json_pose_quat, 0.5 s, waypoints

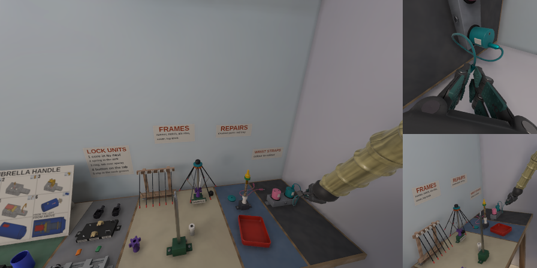R 938 -289 127, 70 -10 -70, 70 -3 71, 10. Base. Camera 137 35 707, 87 36 -33, 38 -92 0
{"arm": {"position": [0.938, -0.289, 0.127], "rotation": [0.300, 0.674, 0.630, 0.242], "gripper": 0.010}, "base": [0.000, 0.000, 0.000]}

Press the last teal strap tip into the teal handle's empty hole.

{"arm": {"position": [0.940, -0.277, 0.137], "rotation": [0.254, 0.784, 0.489, 0.287], "gripper": 0.000}}
